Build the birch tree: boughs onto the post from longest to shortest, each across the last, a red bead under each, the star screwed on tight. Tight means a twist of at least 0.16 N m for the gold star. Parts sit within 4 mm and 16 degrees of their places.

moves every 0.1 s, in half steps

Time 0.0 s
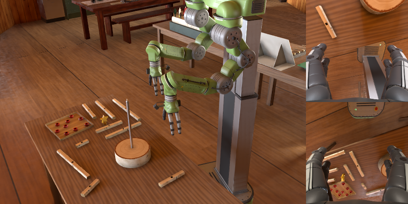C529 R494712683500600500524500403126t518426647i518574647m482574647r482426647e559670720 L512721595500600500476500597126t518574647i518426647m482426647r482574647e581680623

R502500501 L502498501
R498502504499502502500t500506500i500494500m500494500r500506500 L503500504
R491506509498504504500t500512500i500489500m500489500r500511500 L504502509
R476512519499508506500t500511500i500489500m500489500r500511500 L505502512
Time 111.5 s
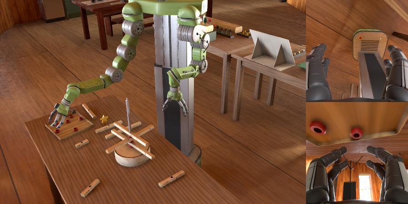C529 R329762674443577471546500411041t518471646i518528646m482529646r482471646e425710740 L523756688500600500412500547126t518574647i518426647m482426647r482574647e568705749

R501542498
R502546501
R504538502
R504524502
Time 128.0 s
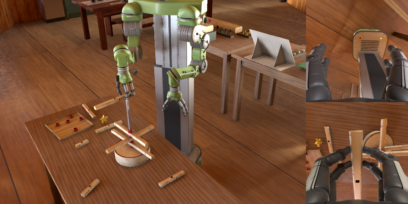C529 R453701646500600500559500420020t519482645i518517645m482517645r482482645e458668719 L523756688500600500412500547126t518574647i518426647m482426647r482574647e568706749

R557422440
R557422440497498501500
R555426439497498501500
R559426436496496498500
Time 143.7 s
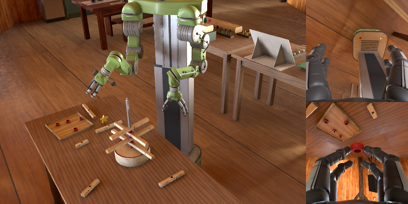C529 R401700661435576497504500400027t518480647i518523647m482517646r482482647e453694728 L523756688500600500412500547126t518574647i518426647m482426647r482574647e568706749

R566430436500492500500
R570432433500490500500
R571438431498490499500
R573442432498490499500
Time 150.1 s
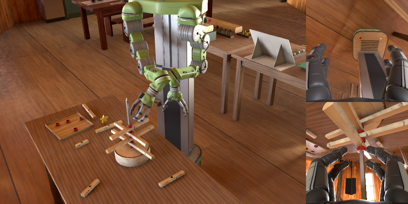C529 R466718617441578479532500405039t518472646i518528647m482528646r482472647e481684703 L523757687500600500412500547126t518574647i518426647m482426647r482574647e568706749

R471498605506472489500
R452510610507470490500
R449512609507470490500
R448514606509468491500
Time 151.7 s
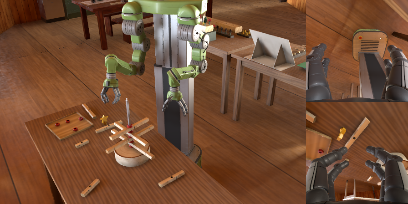C529 R419736694491595470595499469039t518472646i518528647m482528646r482472647e462713770 L523756688500600500412500547126t518574647i518426647m482426647r482574647e568706749

R424536577513468498500
R426536578514468499500
R426538578513468500500
R424538577514468503500
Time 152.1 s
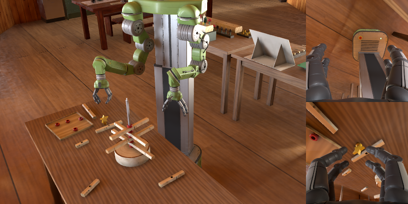C529 R404744710499597476600499492039t518472646i518528647m482528646r482472647e461711769 L523756688500600500412500547126t518574647i518426647m482426647r482574647e568706749

R424536577514468503500
R424536577514468503500
R423536579514468503500
R424536577514468503500
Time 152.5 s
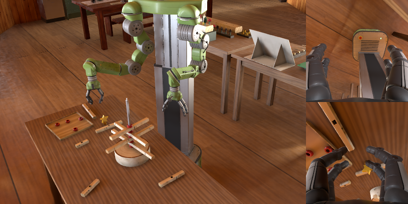C529 R388752726503599485599499515039t518472646i518528647m482528646r482472647e455709766 L523756688500600500412500547126t518574647i518426647m482426647r482574647e568706749

R426536578515468506500
R426536578515468506500
R427534577514470508500
R434530569512472507500
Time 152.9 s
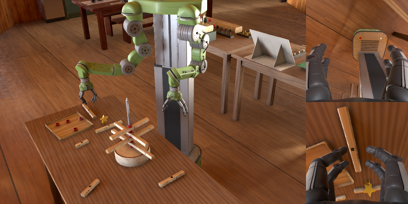C529 R373759742503600494593499537039t518472646i518528647m482528646r482472647e445708765 L523756688500600500412500547126t518574647i518426647m482426647r482574647e568706749

R445526557511476506500
R460518540509482505500
R475510525506490506500
hold
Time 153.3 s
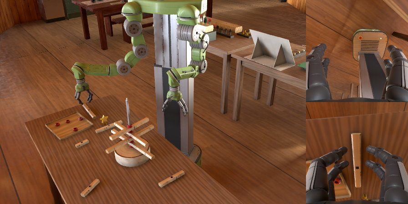C529 R364764752501600499587499549039t518472646i518528647m482528646r482472647e439708765 L523756688500600500412500547126t518574647i518426647m482426647r482574647e568706749

R498498504501498503500
hold
hold
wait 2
R501500498
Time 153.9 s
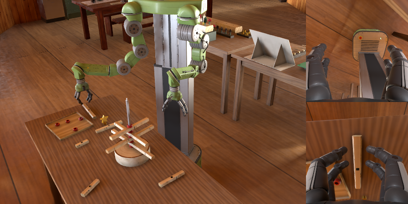C529 R364764752500600500587500550039t518472646i518528647m482528646r482472647e439708765 L523756688500600500412500547126t518574647i518426647m482426647r482574647e568706749

R502500496
R504498497
R503498499
hold
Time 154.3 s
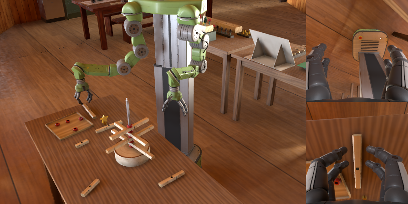C529 R364764751500600500587500550039t518472646i518528647m482528646r482472647e440708765 L523756688500600500412500547126t518574647i518426647m482426647r482574647e568706749

hold
R502510501
R501524503
R503540504
R503546504500502500500
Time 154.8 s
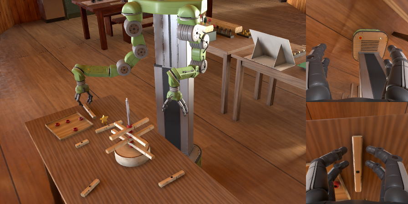C529 R364768752500600500587500550039t518472646i518528647m482528646r482472647e440709765 L523756688500600500412500547126t518574647i518426647m482426647r482574647e568706749

R503542504
R499528502
hold
R503502499
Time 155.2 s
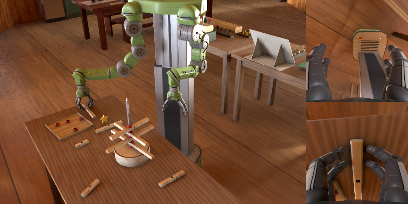C529 R364775752501600500587500549039t518472646i518528647m482528646r482472647e439711765 L523756688500600500412500547126t518574647i518426647m482426647r482574647e568706749

hold
hold
Rt500502500i500497500m500498500r500503500
Rt500508500i500492500m500492500r500508500
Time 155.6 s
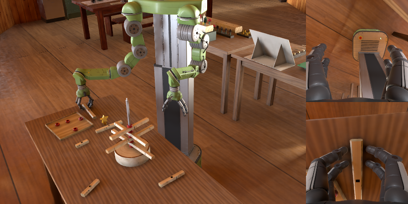C529 R364775752500600500587500549037t518474646i518526647m482527646r482474647e440711765 L523756688500600500412500547126t518574647i518426647m482426647r482574647e568706749

Rt500511500i500489500m500489500r500511500
Rt500506499i500491498m500492499r500509498
Rt500501500i500499500m500499500r500501500
Rt500506498i500491497m500492497r500508497
Rt500516494i500479492m500480492r500521492
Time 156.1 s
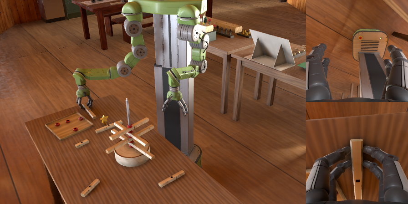C529 R364775752500600500587500549023t518481646i518520646m482520646r482480646e440711765 L523756688500600500412500547126t518574647i518426647m482426647r482574647e568706749

Rt500524490i500467484m500468485r500533484
Rt500524488i500466482m500467483r500534482
R500488500t500523489i500467483m500468484r500532483
R501476498t500521490i500468484m500470485r500530485
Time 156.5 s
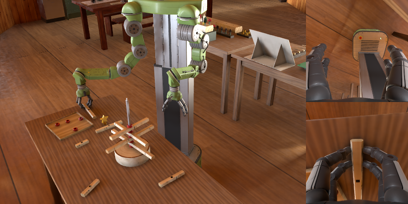C529 R364774752500600500587500549020t518483646i518518646m482518646r482483646e440711765 L523756688500600500412500547126t518574647i518426647m482426647r482574647e568706749

R507456488i500469485m500470486
R512440473500498500500t500520491m500471486r500529486
R521432448i500470485
R528434427500498500500r500528486
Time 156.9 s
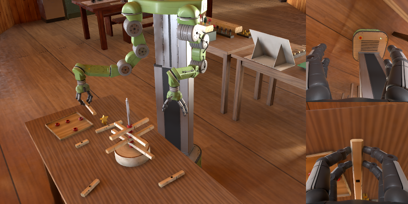C529 R367762744500600500587500550020t518483646i518518646m482518646r482483646e441708764 L523756688500600500412500547126t518574647i518426647m482426647r482574647e568706749

R534434416500496500500
R533434413
R535434414499496497500
R533434413499496497500t500519491i500470486m500472487r500528487
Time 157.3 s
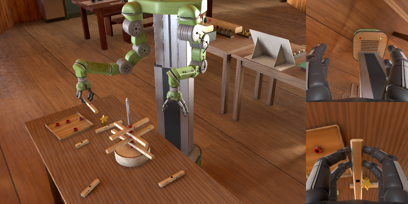C529 R374749727499600500585500552020t518483646i518518646m482518646r482483646e442704760 L523756688500600500412500547126t518574647i518426647m482426647r482574647e568706749

R533434413499496497500
R533432413498496499500
R535432414498496499500e490452468 Le500502500
R534434416498496499500
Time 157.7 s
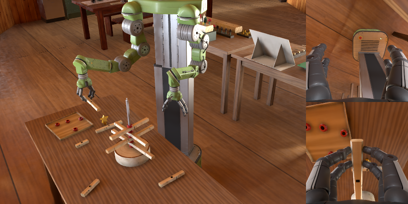C529 R380735709500600500584500554020t518483646i518518646m482518646r482483646e440697754 L523756688500600500412500547126t518574647i518426647m482426647r482574647e568706749

R534434416498496499500
R534434416
R534432416500496500500
R534434416
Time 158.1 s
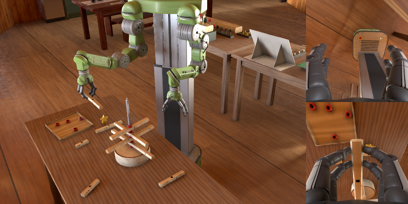C529 R387722691499600501582500557020t518483646i518518646m482518646r482483646e438687745 L523756688500600500412500547126t518574647i518426647m482426647r482574647e568706749

R534434416498496499500
R534432416498496499500
R536432417498496499500
R538434416498496499500
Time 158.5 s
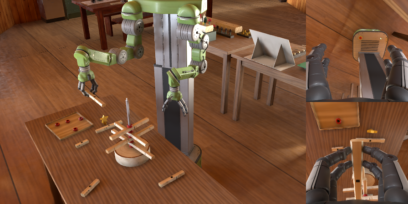C529 R394708674500600501581500559020t518483646i518518646m482518646r482483646e436675733 L523756688500600500412500547126t518574647i518426647m482426647r482574647e568706749

R540438417498496499500
R544440417498496499500
R548442419497496501500
R552444419497496501500
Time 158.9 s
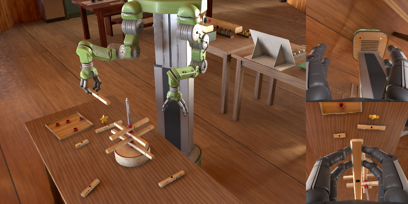C529 R403697656500600501579500561020t518483646i518518646m482518646r482483646e436663721 L523756688500600500412500547126t518574647i518426647m482426647r482574647e568706749

R557448419
R561450419498496499500
R566456420
R568460423497496501500
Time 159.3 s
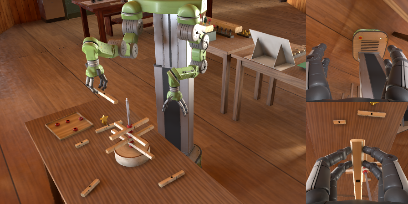C529 R416687639500600501578499563020t518483646i518518646m482518646r482483646e439652708 L523756688500600500412500547126t518574647i518426647m482426647r482574647e568706749

R572464425497496501500
R573468428497496501500
R568476437497496501500
R560482448
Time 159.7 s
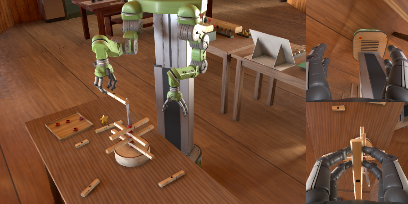C529 R430681624499600502576499565020t518483646i518518646m482518646r482483646e445645696 L523756687500600500412500547126t518574647i518426647m482426647r482574647e568706749

R543488466
R526492482
R510498494496498498500
hold
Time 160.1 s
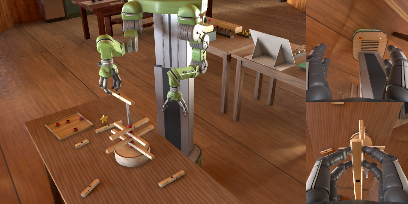C529 R436680620500600501575500566020t518483646i518518646m482518646r482483646e448644692 L523756687500600500412500547126t518574647i518426647m482426647r482574647e568706749

hold
R498498504
R501498503 Le497514496
R509498505
